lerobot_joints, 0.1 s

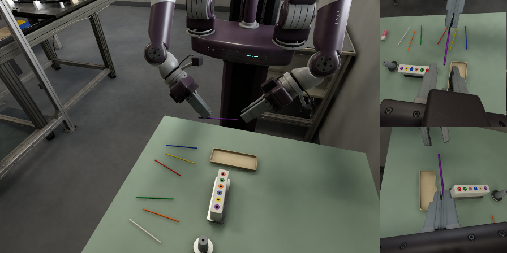R joints -5 38 17 88 72 50 21, 529 15 206, 14 74 -66, 92 15 36, 3. L joints 14 28 21 102 -103 -49 12, 509 133 219, 35 -67 -66, -92 -14 -35, 24. Torso joints 791. Camera 1020 196 654, -65 -31 -69, -40 92 -4
{"right_j1.pos": -4.9, "right_j2.pos": 38.3, "right_j3.pos": 17.1, "right_j4.pos": 87.7, "right_j5.pos": 72.1, "right_j6.pos": 49.7, "right_j7.pos": 20.9, "right_grip.pos": 3, "left_j1.pos": 14.0, "left_j2.pos": 27.5, "left_j3.pos": 20.9, "left_j4.pos": 101.7, "left_j5.pos": -103.0, "left_j6.pos": -48.7, "left_j7.pos": 12.0, "left_grip.pos": 25, "t1.pos": 791.0}

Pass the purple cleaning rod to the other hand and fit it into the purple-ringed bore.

{"right_j1.pos": -4.9, "right_j2.pos": 38.2, "right_j3.pos": 17.2, "right_j4.pos": 87.8, "right_j5.pos": 72.1, "right_j6.pos": 49.7, "right_j7.pos": 20.9, "right_grip.pos": 0, "left_j1.pos": 10.8, "left_j2.pos": 29.8, "left_j3.pos": 22.0, "left_j4.pos": 99.9, "left_j5.pos": -99.6, "left_j6.pos": -46.2, "left_j7.pos": 10.1, "left_grip.pos": 20, "t1.pos": 791.0}
